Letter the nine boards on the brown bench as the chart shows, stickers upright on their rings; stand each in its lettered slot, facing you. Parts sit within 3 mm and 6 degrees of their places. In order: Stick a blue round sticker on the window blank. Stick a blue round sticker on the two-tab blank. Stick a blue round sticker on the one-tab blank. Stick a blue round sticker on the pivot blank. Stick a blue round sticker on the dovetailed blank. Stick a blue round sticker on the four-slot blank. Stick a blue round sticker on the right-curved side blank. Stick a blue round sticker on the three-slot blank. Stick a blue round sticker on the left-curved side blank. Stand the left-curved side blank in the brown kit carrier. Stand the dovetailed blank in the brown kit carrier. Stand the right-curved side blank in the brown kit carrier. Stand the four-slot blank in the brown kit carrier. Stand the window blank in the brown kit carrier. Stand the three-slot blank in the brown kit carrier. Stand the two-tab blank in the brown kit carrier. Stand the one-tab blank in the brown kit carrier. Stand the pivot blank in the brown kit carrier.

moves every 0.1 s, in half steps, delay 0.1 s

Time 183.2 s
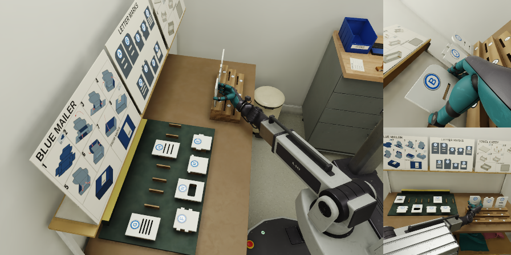C549 R538754534402495518518500598093t515490622i521601620m504600623r488602620l471595602e591753475

Rt499499500r500500501l500501500
Rt500499499m500501500r500501500
Rt500499499i500501500m500501500r500501499l500502499
Rt500497498i500503499m500503500r500504498l500503499
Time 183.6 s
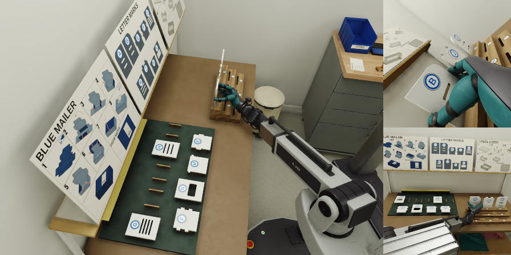C549 R539754534402494518518500598093t515488621i521602619m504602623r488603620l471595602e591754475

Rt502493496i500509496m500508497r500507496l500506497
Rt497495497i500507496m500508496r500507497l500506496
Rt499498499l500509494
R507496497499500497500t500501501i500500499r500502499
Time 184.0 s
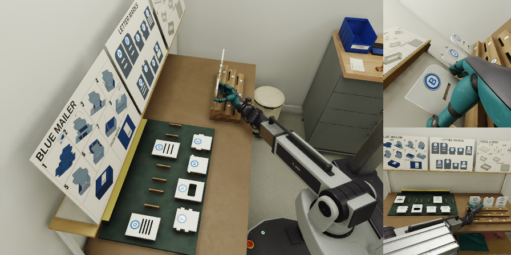C549 R539754534402494518518500598093t515482618i521610616m504609621r488610617l471601599e591754475

R526490492498500492500
R538478488496500484500
R534462483495500474500
R526450481495500469500
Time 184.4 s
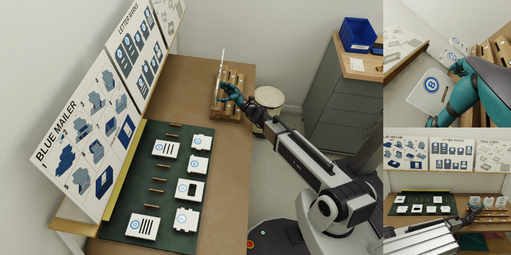C549 R543752533402500518518501598093t515483619i521610615m504611619r488612616l471607594e596750474

R516442477495500469500
R507438474495500469500
R496436467495500469500
R488434458495498466500t500503501i500498501m500498501r500497502l500495504
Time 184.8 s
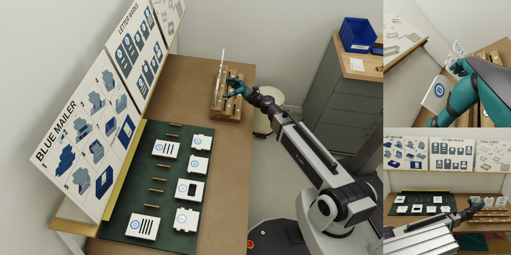C549 R548741528404523517518501598093t515483619i521610615m504611619r488612616l471608594e599731468

R476430443494498464500t500505503i500495503m500496503r500495503
R462434428493500461500r500495503
R446448411493500458500
R433464401493500458500t500505501i500498501m500499500
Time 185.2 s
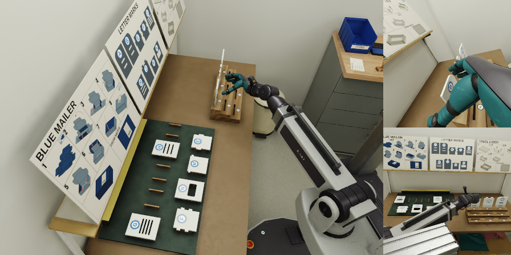C549 R542727514416551515518500598093t515487621i521605618m504608622r488607619l471603598e590705455

R426482394495500462500t500500499i500499500m500499500
R425500392495498466500t500501499
R424514391494498471500t500506501i500497501m500497501
R423522392493498473500t500513503i500494502m500496501
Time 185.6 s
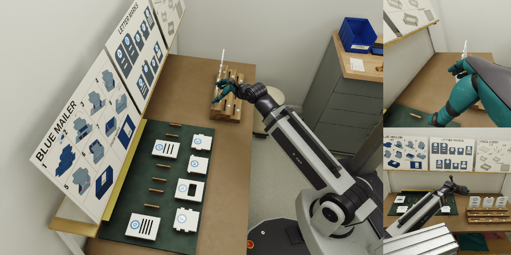C549 R528724492432573513519499598093t515490621i521604618m504606622r488606619l471602598e573697437

R424528393494498475500t500514502i500494502m500496501
R426534394495498478500t500494499i500503499m500501500
R426540394495496478500
R426542394494496480500
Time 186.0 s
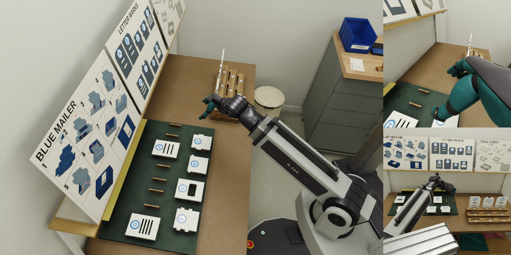C549 R514730469446583511519499598091t515497623i521601620m504604623r488606619l471602598e556698420

R427542393494498480500
R429542394495498481500
R429542394494498482500t500499500
R429544394494498482500
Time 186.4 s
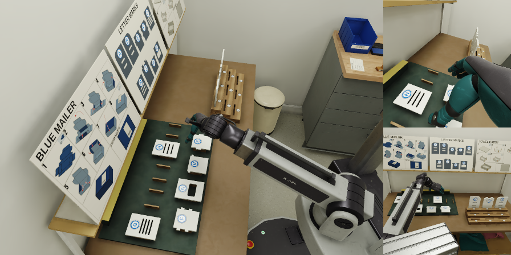C549 R501738450457590509519499598093t515490622i521604619m504605623r488606619l471602598e543700407

R430546395494498482500
R430546395494498482500
R432544396495498485500
R433544394495498485500
